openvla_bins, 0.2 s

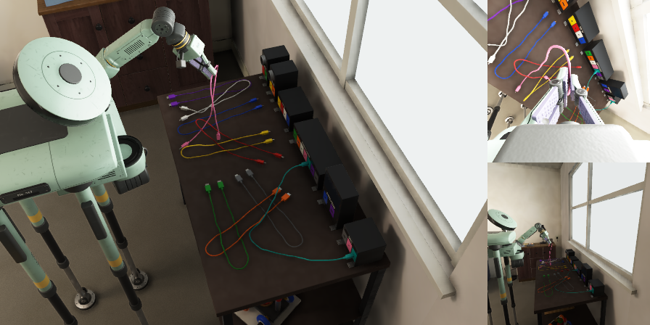R -112 -311 1762, 56 50 66, 79 -7 -61, 3. Base. Camera 1483, -3 -64 -77

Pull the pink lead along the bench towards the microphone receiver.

122 103 92 123 146 103 1 128 128 128
